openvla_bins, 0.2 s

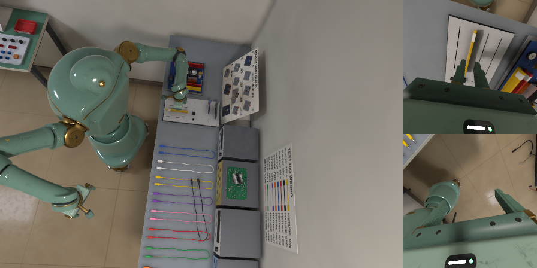R -498 287 995, -14 31 94, -41 84 -34, 110. L -140 -164 1400, -14 31 94, 7 -95 32, 20. Base. Camera 1371, 14 -31 -94

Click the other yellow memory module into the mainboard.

128 128 128 128 128 128 255 126 132 135 128 128 128 46 128 128 128
